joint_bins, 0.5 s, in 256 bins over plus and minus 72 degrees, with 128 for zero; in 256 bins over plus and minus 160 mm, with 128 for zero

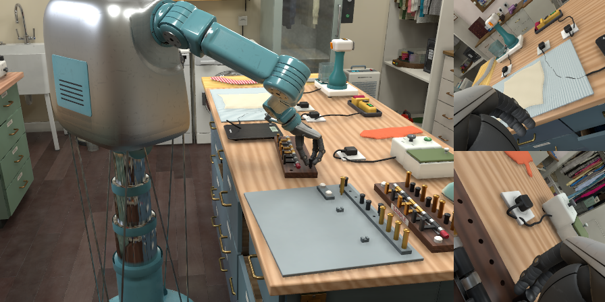R joints 40 64 -77 106 15 -73 92, 398 -423 43, -9 -19 -98, 84 -54 3, 6, tips 14 37 123, 25 56 124, 6 59 125. L joints 91 71 -103 110 -116 45 -144, 481 320 223, 0 0 -100, -97 26 0, 60, tips 15 -9 125, 21 -84 126, 4 -85 125. Torso joints 469. Base. Camera -800 -1141 632, 69 62 -37, 67 -74 0

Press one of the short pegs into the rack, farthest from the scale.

125 143 133 136 134 148 135 29 128 127 128 128 130 128 128 129 128 128 128 128 128 128 128 128 159 128 128 128 128 128 128 128 128 128 128 128 128 128
